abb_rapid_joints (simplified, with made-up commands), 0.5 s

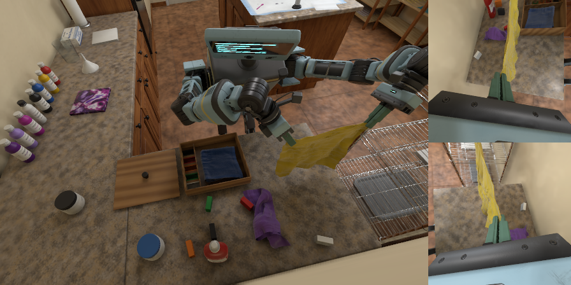R joints 140 15 -65 62 101 -86 -40, 611 -10 1233, 28 57 -77, 94 -1 33, 2. L joints 139 41 -63 64 110 -98 -61, 603 259 1234, 28 -58 -77, -94 1 -34, 2. Torso joints 363. Base. Camera 932 -287 1763, -57 7 -82, 19 98 -5
T_ROB_R: MoveAbsJ [139.9,14.8,-65.1,62.1,101.3,-85.9,-40.4], v10, fine, tool0;
T_ROB_R: g_MoveTo 1.9;
T_ROB_L: MoveAbsJ [138.8,40.8,-62.8,63.8,109.9,-98.0,-61.5], v10, fine, tool0;
T_ROB_L: g_MoveTo 1.8;
Set_torso [362.8];
Set_base [0.0,0.0,0.0];

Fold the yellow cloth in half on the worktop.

T_ROB_R: MoveAbsJ [139.9,14.7,-65.1,62.0,101.3,-86.0,-40.5], v10, fine, tool0;
T_ROB_R: g_MoveTo 0.0;
T_ROB_L: MoveAbsJ [138.8,40.8,-62.8,63.7,109.9,-98.1,-61.6], v10, fine, tool0;
T_ROB_L: g_MoveTo 0.5;
